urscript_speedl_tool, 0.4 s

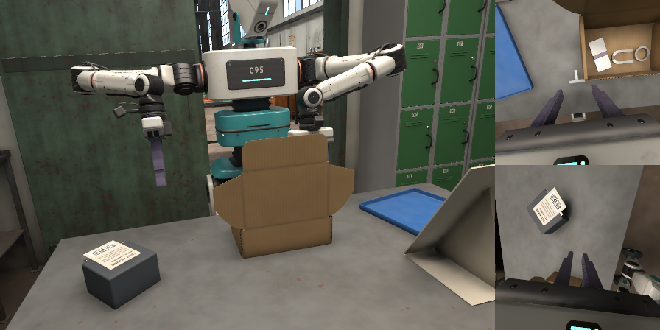R -249 278 844, 6 96 -26, -20 27 94, 22. L 179 350 967, 2 100 -8, -96 -1 -27, 72. Base. Camera 460, -2 28 96, 100 6 0

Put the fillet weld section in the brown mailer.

speedl(in_tool([0.000, 0.000, 0.000, 0.00, 0.00, 0.00]), a=5) # right
rq_move(211) # right
speedl(in_tool([-0.005, 0.001, 0.089, 0.00, 0.00, 0.00]), a=5) # left
rq_move(111) # left
set_base([0.000, 0.000, 0.000])
